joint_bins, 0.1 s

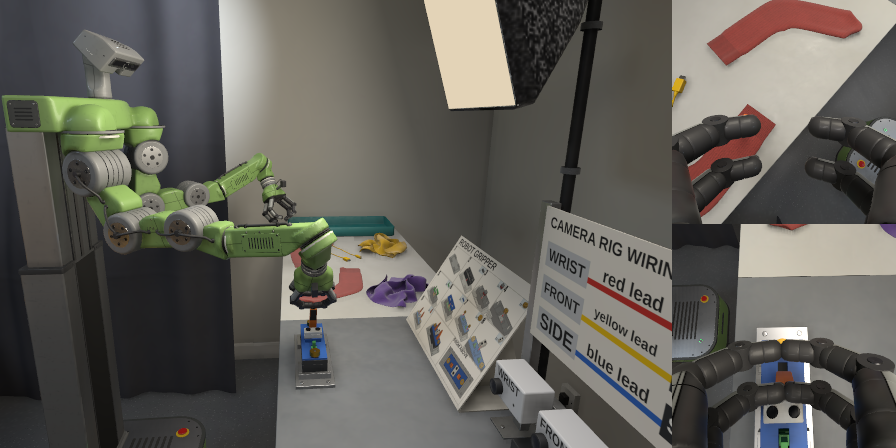R joints 25 34 52 12 88 -141 38, 601 -297 136, 2 56 -83, 100 -1 2, 0, tips 18 -8 131, 18 5 130, -18 6 129, -18 -6 128. L joints 36 -6 90 29 88 -136 68, 534 352 191, 37 -44 -82, -77 -64 0, 34, tips 18 25 131, 18 -25 130, -18 -25 130, -18 25 130. Torso joints 690. Base. Camera 530 -1336 604, 12 96 -25, 99 -12 2

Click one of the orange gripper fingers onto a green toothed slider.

128 128 132 126 130 126 130 0 128 128 128 128 129 128 128 128 128 128 128 128 128 128 128 128 128 128 128 68 128 128 128 128 128 128 128 128 128 128 128 128 128 128 128 128
